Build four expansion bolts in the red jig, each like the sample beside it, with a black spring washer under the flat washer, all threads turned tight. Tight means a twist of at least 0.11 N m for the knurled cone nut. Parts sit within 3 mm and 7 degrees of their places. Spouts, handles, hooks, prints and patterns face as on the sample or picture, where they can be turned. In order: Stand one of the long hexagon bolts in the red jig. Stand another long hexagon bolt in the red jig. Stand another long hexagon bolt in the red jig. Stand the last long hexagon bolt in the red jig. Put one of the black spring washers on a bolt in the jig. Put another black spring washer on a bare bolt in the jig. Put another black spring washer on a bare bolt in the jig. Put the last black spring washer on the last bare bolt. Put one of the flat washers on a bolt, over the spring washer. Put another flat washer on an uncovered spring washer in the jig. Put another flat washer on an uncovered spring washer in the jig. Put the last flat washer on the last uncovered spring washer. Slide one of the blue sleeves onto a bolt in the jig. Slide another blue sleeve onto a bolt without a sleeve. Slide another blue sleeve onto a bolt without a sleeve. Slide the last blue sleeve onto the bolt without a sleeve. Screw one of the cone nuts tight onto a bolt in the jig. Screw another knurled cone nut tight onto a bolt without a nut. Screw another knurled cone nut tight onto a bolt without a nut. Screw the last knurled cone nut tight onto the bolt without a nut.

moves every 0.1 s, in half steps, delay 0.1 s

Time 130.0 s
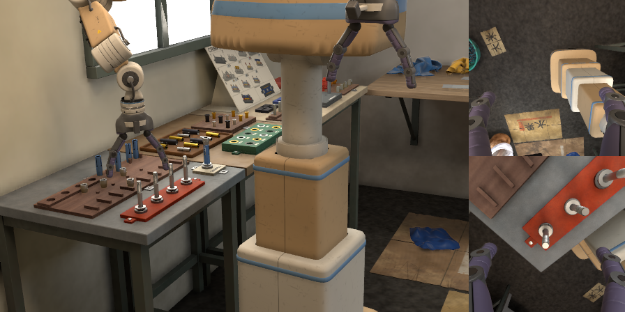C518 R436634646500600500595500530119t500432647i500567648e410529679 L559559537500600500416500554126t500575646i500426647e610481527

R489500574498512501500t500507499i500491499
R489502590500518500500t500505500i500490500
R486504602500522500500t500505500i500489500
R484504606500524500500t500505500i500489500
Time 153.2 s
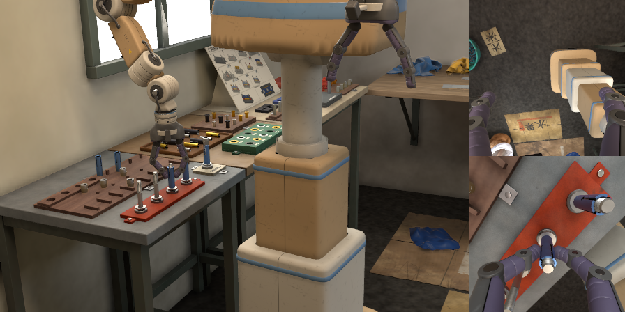C518 R453649677502600500599498515012t500486645i500514646e421537703 L559559537500600500416500554126t500575646i500426647e610481527

Rt500499500i500501500
Rt500497500i500503500
Rt500495500i500505500
Rt500493500i500507500
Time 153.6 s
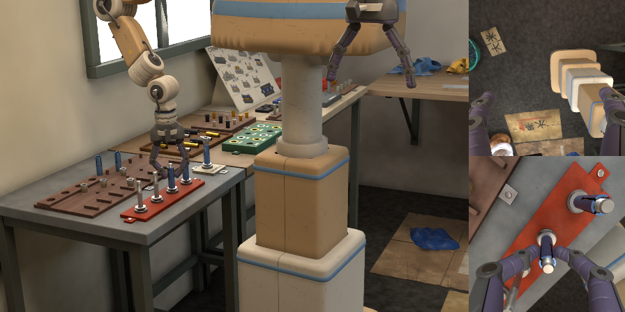C518 R453649677502600500599498515017t500483646i500517646e421537703 L559559537500600500416500554126t500575646i500426647e610481527

Rt500495500i500505500
hold
R503496501
R503484501
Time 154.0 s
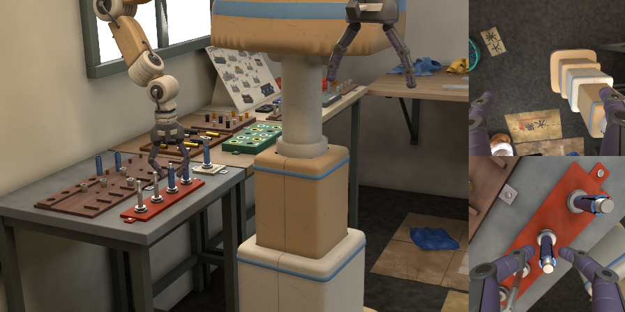C518 R453649677502600500599498515028t500477646i500522646e421537703 L559559537500600500416500554126t500575646i500426647e610481527

R501468502
R496448505500502500500
R490438512500506500500
R471454538500514500500
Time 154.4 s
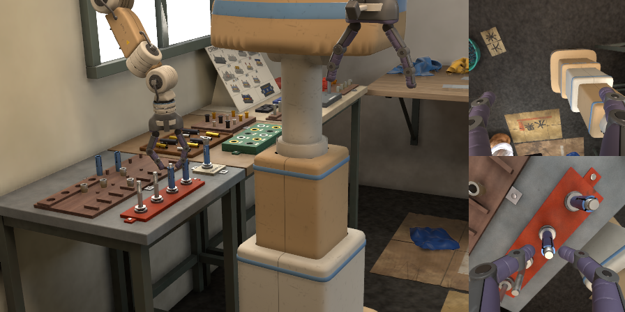C518 R453641677502600500599498514028t500477646i500522646e420532705 L559559537500600500416500554126t500575646i500426647e610481527

R448476564500524500500
R437494577500530500500
R432502581499530503500
R433504579499528503500
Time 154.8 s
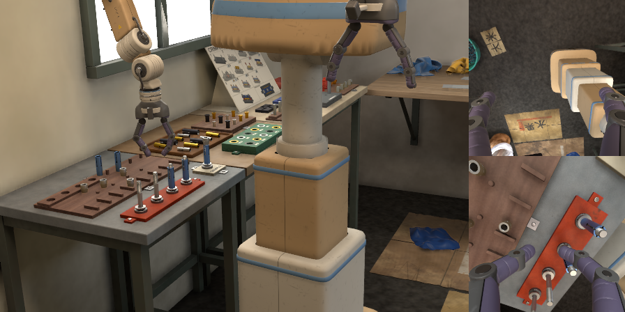C518 R441637691502600500600498495028t500477646i500522646e418518709 L559559537500600500416500554126t500575646i500426647e610481527

R432504577501528502500
R435504578501530502500
R435504578501530502500
R434504576499528503500
